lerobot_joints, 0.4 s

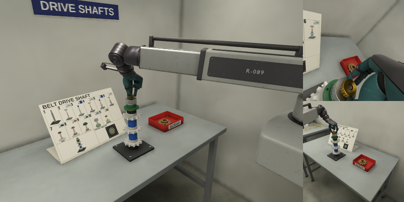R joints -36 94 187 -37 -93 86, 668 311 303, 0 -1 -100, 61 -79 1, 30, tips 7 26 121, 27 71 124, 5 71 124, -8 28 64, -17 30 56. Torso joints 693. Base. Camera -82 680 560, 79 -51 -33, -55 -84 -1
{"j1.pos": -35.9, "j2.pos": 94.3, "j3.pos": 187.5, "j4.pos": -37.4, "j5.pos": -92.6, "j6.pos": 85.7, "grip.pos": 32, "thumb_x.pos": 7.1, "thumb_y.pos": 26.3, "thumb_z.pos": 121.0, "index_x.pos": 27.2, "index_y.pos": 70.6, "index_z.pos": 123.6, "middle_x.pos": 5.3, "middle_y.pos": 71.2, "middle_z.pos": 123.5, "ring_x.pos": -7.7, "ring_y.pos": 28.4, "ring_z.pos": 64.5, "little_x.pos": -16.7, "little_y.pos": 30.4, "little_z.pos": 56.2, "t1.pos": 693.0, "forward.pos": 0.0, "left.pos": 0.0, "turn_left.pos": 0.0}

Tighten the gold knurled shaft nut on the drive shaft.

{"j1.pos": -35.8, "j2.pos": 94.3, "j3.pos": 187.4, "j4.pos": -37.3, "j5.pos": -92.8, "j6.pos": 85.6, "grip.pos": 58, "thumb_x.pos": 13.7, "thumb_y.pos": 13.0, "thumb_z.pos": 121.4, "index_x.pos": 23.4, "index_y.pos": 84.1, "index_z.pos": 122.0, "middle_x.pos": 6.5, "middle_y.pos": 85.6, "middle_z.pos": 122.5, "ring_x.pos": -8.7, "ring_y.pos": 30.4, "ring_z.pos": 74.0, "little_x.pos": -17.5, "little_y.pos": 30.9, "little_z.pos": 66.1, "t1.pos": 693.0, "forward.pos": 0.2, "left.pos": 0.2, "turn_left.pos": 0.0}
